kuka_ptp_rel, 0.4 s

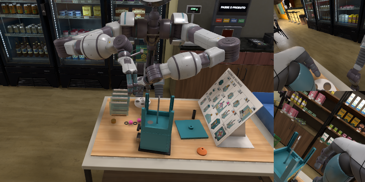R joints 104 52 -73 120 42 -71 61, 761 -130 275, 30 5 -95, 94 16 31, 20, tips 22 38 153, 34 78 154, 9 79 154. L joints 115 28 -106 109 127 -60 -45, 464 -70 96, -32 16 -93, 44 90 0, 24, tips 22 -28 153, 22 -88 154, 9 -55 92. Torso joints 458. Base. Camera 1608 -92 764, -87 -1 -50, -2 100 1

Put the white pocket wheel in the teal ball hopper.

R: PTP_REL {A1 0.00, A2 -0.06, A3 -0.03, A4 0.08, A5 -0.07, A6 -0.12, A7 0.08}
L: PTP_REL {A1 -2.53, A2 -0.77, A3 -1.55, A4 -2.65, A5 -1.30, A6 0.89, A7 -2.63}
L: GRIP(23.3)
